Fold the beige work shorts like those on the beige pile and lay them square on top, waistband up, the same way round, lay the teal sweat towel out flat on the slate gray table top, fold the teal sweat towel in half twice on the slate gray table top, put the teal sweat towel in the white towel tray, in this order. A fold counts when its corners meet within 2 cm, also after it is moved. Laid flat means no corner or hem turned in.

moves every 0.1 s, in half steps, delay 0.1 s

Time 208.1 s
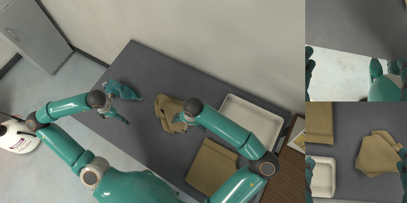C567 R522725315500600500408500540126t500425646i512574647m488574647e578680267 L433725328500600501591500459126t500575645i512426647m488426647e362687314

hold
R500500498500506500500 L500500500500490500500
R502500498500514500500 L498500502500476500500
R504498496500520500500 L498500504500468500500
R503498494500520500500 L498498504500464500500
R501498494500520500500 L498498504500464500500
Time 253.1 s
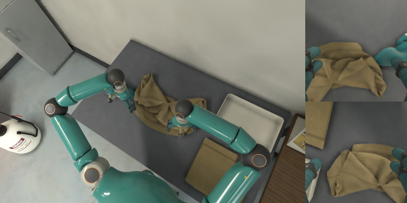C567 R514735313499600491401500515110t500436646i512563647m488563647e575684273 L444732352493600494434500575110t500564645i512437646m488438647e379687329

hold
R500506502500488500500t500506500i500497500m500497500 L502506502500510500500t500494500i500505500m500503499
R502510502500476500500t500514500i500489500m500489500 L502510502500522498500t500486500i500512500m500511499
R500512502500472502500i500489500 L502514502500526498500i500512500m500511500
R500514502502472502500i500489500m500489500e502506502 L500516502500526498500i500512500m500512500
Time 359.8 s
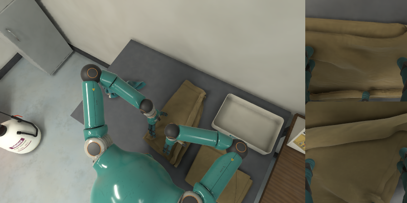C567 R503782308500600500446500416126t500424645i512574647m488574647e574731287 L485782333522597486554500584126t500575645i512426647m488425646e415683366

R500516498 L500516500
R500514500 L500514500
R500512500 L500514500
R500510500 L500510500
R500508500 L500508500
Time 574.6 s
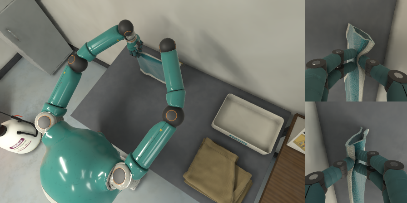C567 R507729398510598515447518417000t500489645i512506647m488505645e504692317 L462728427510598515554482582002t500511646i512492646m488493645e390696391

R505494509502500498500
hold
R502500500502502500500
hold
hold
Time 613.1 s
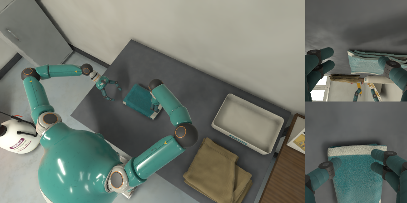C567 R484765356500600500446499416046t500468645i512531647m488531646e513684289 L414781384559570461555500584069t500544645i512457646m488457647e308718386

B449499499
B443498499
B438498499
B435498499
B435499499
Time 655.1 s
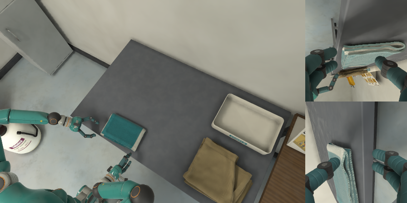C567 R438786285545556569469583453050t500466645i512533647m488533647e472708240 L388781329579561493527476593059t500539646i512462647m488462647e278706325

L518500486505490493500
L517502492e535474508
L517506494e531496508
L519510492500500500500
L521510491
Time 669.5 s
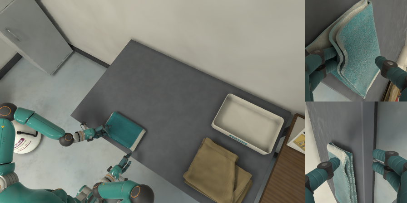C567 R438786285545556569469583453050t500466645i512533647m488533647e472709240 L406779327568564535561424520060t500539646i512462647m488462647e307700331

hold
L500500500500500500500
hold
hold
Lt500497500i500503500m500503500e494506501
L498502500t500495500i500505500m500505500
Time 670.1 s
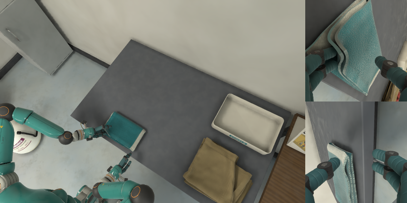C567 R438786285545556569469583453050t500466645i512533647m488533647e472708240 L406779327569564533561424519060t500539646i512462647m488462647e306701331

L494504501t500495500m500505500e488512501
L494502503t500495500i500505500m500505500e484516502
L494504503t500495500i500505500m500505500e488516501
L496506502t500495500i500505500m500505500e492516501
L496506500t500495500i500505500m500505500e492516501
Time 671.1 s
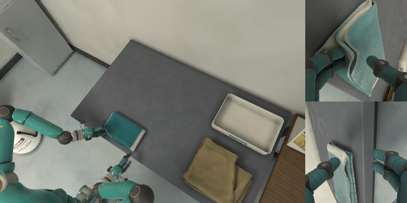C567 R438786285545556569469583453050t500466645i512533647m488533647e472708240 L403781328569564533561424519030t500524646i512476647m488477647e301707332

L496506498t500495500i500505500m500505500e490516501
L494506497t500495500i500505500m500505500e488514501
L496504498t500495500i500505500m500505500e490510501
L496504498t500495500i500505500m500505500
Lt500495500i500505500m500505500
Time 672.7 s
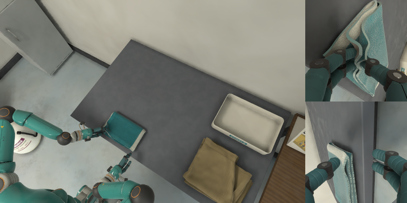C567 R438786285545556569469583453050t500466645i512533647m488533647e472709240 L402783327569564533561423519000t500510647i512493648m488493648e299711332

Lt500465478i500526485m500526484
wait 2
R498496500 L500496500
R496492502498500500500 L502490502
R495486507 L502484502
R493482509498500502500 L502480502
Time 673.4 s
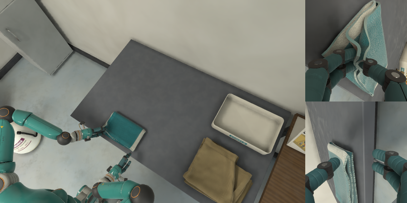C567 R438785286545557569469582452050t500466645i512533647m488533647e471707240 L402781327569564533561423519000t500508646i512493648m488494647e298710332

R491482509496500502500 L502478502
R489482509496500502500 L502478502
R489484509 L504478502
R491488511498500502500 L504478502
R491492513496500502500 L504478502500500498500e502484496
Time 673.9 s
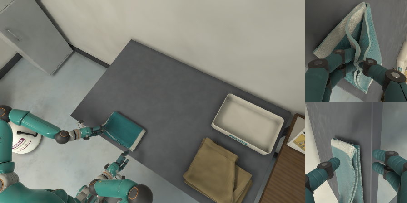C567 R435781288544559568468581450050t500466645i512533647m488533647e470703240 L403775328569564533561423519000t500508646i512493648m488494647e298706331

R489494513 L504480504502500496500e494486499
R490498515e487494512 L504480504501500494500e496492498
R492500519 L504484504499500494500
R491494523 L509476505501502494500
R490502519 L506486503500500496500
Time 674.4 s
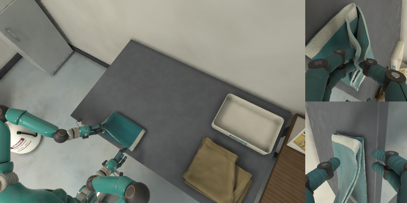C567 R433779293543561567467580449050t500466645i512533647m488533647e467701243 L404770329572561533558421519000t500508646i512493647m488494647e296703330

R492496519 L507482505501500494500
R492498519498500502500 L506484503501500494500
R494498517 L504486504499500494500
R495498513 L502488504499500494500
L502494502502500496500
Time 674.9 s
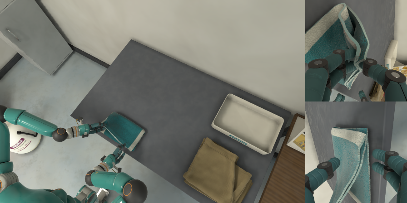C567 R431779297543562566466579448050t500466645i512533647m488533647e466701244 L406766329575557533554418519000t500508646i512493647m488494647e295703330

R498500502
hold
hold
hold
R491500507
R482500514
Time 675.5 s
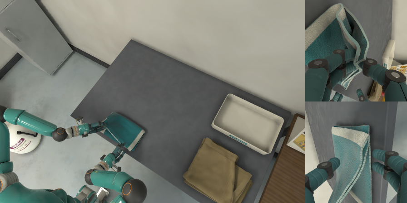C567 R430779298543562566466579448050t500466645i512533647m488533647e465701245 L406765330576556533553417518000t500508646i512493647m488494647e295704330

R472500519498500500500
R466502522
R465500526
R467502526
R471500526
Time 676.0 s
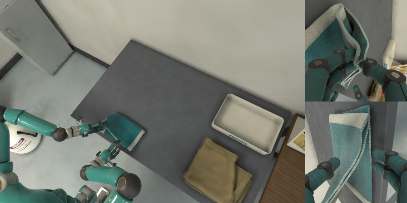C567 R422779304543562566466578448050t500466645i512533647m488533647e457702252 L406765330576556534553417518000t500508646i512493647m488494647e295704330

R479502525498500502500
R489502527
R496502531498500500500
R502500534498500500500
R508500535498500502500
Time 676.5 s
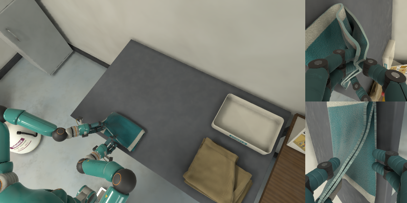C567 R418780312542564565466577447050t500466645i512533647m488533647e454703255 L406765330576556534553417518000t500508646i512493647m488494647e295704330

R516500534e502494498
R524500531
R525498525
R526498517
R521498504
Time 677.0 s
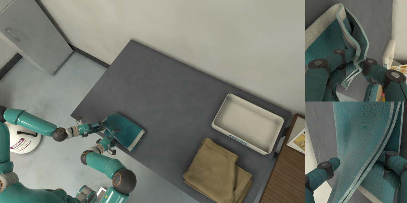C567 R422779320542564564465577446050t500466645i512533647m488533647e455703254 L406765330576556534553417518000t500508646i512493647m488494647e295704330

R518498496
R515496490
R517498488
R517496488
R517498488
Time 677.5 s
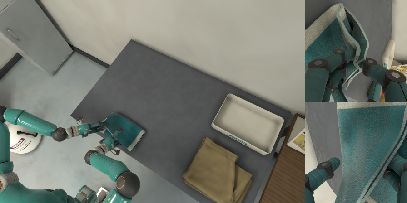C567 R428779319542564564465577446050t500466645i512533647m488533647e459702251 L406765330576556533553417518000t500508646i512493647m488494647e295704330

R517496488
R517498488
R517496488
R517496488
R517496488
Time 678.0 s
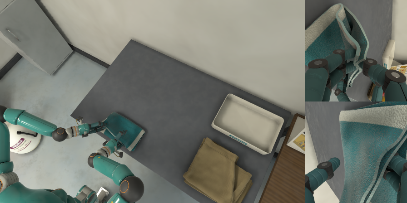C567 R432778316542564564465577446050t500466645i512533647m488533647e463701247 L406765330576556533553417518000t500508646i512493647m488494647e295704330

R516496486
R516496484
R516496486
R515496486
R513496488
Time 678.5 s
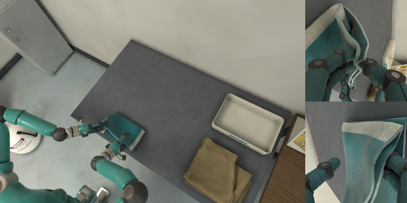C567 R437777312542564564465577446050t500466645i512533647m488533647e467699243 L406765330576556533553417518000t500508646i512493647m488494647e295704330

R511498491
R507498493
R504498496
hold
hold
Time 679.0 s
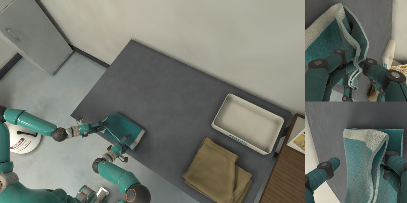C567 R439776310542564564465577446050t500466645i512533647m488533647e469698240 L406765330576556533553417518000t500508646i512493647m488494647e295704330

R502502500t500504500i500495500m500495500
R502502498t500505500
R504504496i500495500m500494500
R504504496t500505500i500494500m500494500
R504504496t500505500i500494500m500494500
R502504496t500505500i500494500m500494500
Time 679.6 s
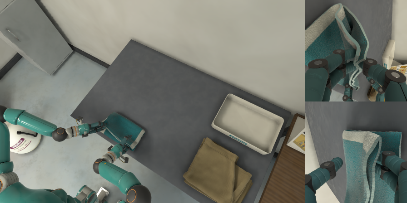C567 R440777309542564564465577446038t500472645i512527647m488526647e470699239 L406765330576556533553417518000t500508646i512493647m488494647e295704330

R501504494t500505500i500494500m500494500
R501504494t500505500i500494500m500494500
R500504496t500505500i500494500m500494500
R498504496t500505500i500494500m500494500
R498506496t500505500i500494499m500494499
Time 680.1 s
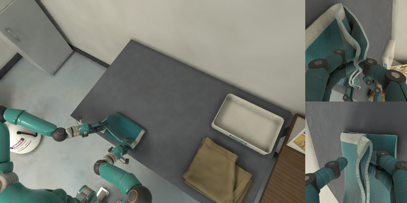C567 R440778308542564564465577446023t500478645i512519647m488519647e470700239 L406765330576556533553417518000t500508646i512493647m488494647e295704330

R498506496t500505500i500494499m500494499
R498506496t500505500i500495500m500494500
R498504496t500505500i500496500m500495500
R500504496t500505500i500496500m500495500
Rt500505500i500495500m500495500
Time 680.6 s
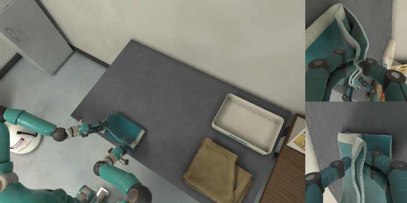C567 R439779306542564564465577446007t500486645i512511647m488510647e470701239 L406765330576556533553417518000t500508646i512493647m488494647e295704330

Rt500505500i500495500m500495500
Rt500505500i500495500m500494500
Rt500506499i500494499m500493499
Rt500502499i500493499m500492499
Ri500493499
Rt500504498i500495499m500496498
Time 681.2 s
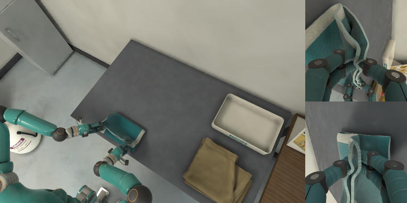C567 R440780306542564564465577446002t500486647i512506648m488505649e470701239 L406765330576556533553417518000t500508646i512493647m488494647e295704330

Rt500517493i500490495m500488494
Rt500528485i500482489m500480488
Rt500535479i500475485m500473484
Ri500476486
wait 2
R500494500498500500500e496488500 L500498502494496499500
R500488502 L500496502488494497500
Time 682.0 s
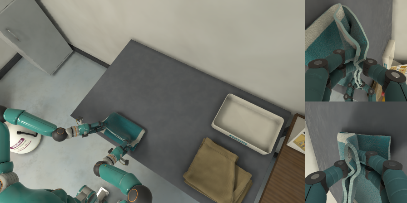C567 R440779306542564564465577446000t500490646i512504647m488504647e470700239 L406765330576556533553417519000t500508646i512493647m488494647e295704330

R502484504498500502500 L498494502485492496500
R504480504496500502500 L498494502485492496500
R504476504 L500494502486492498500
R505474505496500502500 L500492504486492498500
R505474505 L498492504486490498500
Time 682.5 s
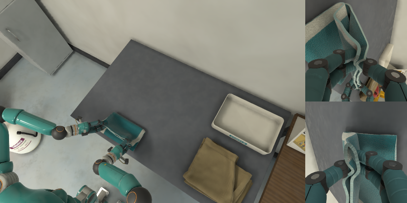C567 R440774307541567563464575444000t500490646i512504647m488504647e471695237 L406763330575558531549420534000t500508646i512493647m488494647e293703330

R507474505498500502500 L498492504486490498500
R507472505498500502500 L498492504486492498500e496490496
R507470505496500500500 L498492504485492496500e496490496
R505470505496500500500e497484492 L498492504485492496500e498490496
R505472507e501480488 L501492506486492498500e498492498
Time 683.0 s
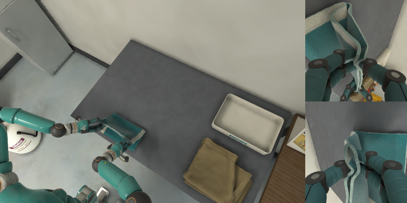C567 R442767308540569561462573443000t500490646i512504647m488504647e471690234 L406761331574560529544424548000t500508646i512493647m488495647e293701329

R507474505498500502500 L501490506486490498500
R507472505496500502500 L501486506486492498500
R507474507493500505500 L503486506486496504500
R507476509489500507500 L503484508487498508500
R509474511487500508500 L505480509487500508500
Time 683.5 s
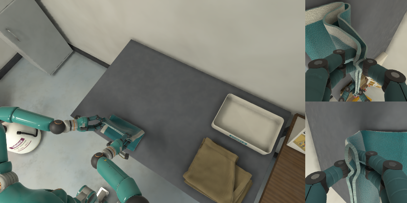C567 R443760310538572558461569440000t500490646i512504647m488504647e471686231 L406758333573564526539431560000t500508646i512493647m488495647e292698328

R509472511487500508500 L507476511487500508500
R507470511487500510500 L508472513487500508500
R507472511487500510500 L508470513487500510500e515468492
R509474511487500508500t500531480 L508470513487500510500
R509474511487500508500 L508470513487498508500
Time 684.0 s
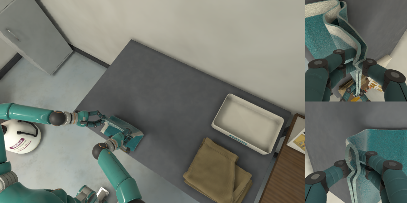C567 R445753313532581549456558432000t500491646i512504647m488504647e470682229 L408752336567572518544442568000t500507646i512493648m488495647e296691327

R507476511489500507500 L508474513487498508500
R505480509489500507500e491490505 L507476511487500508500
R505484507487500510500 L505480509487500510500
R505488505487500510500 L505484507489500507500
R502494504 L502492504493500505500
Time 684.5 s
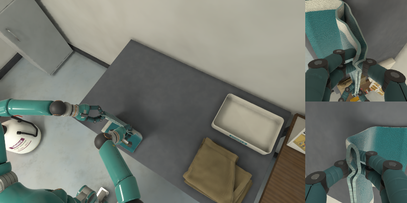C567 R447746316524590537451544425000t500491646i512504647m488504647e468680230 L410744339561579508548455575000t500507646i512493648m488495647e300688327

hold
hold
hold
L500500500
hold
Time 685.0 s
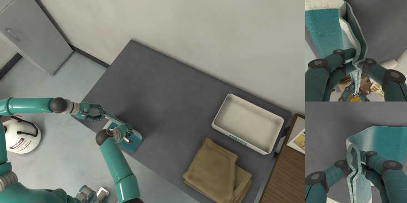C567 R447746316523591536451542424000t500491646i512504647m488504647e468680230 L410744339559580506549458576000t500507646i512493648m488495647e301688327

hold
hold
R500494498496500502500 L498494498496500502500
R497488494493500505500 L498488496493500505500
R497482494491500505500 L497482494493500505500
R495480493491500505500 L495480493493500505500
